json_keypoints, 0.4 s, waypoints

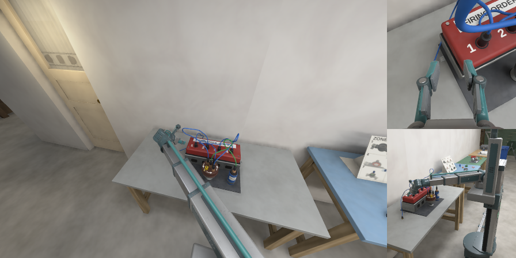R 685 451 234, 64 -29 -71, -41 -91 0, 40. Base. Camera 38 191 901, 76 19 -62, 25 -97 0
{"arm": {"points": [607.5, 485.4, 318.7, 697.2, 478.0, 233.8, 672.3, 423.1, 233.6]}, "base": [0.0, 0.0, 0.000]}

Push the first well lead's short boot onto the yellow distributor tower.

{"arm": {"points": [678.6, 531.4, 329.6, 731.3, 531.3, 217.6, 696.0, 482.4, 217.3]}, "base": [0.3, -0.8, 0.000]}
